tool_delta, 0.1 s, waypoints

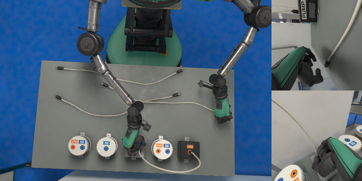R 42 1351 -69, 47 70 -53, -75 0 -66, 2, tips 17 34 106, 18 58 108, 7 43 74, -10 40 66, -22 39 60. L 475 1430 100, 68 68 -26, 36 0 93, 14, tips 17 -26 106, 17 -67 108, 6 -43 74, -10 -40 66, -22 -39 60. Base. Camera 1474, 2 99 15, 100 -2 0

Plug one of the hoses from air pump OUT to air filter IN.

R498501506499501501498t500504500i500494500m500500499r500500500l500500500 L500499500500500499501t500500500i500499500m500500499r500500500l500500500 B500500500
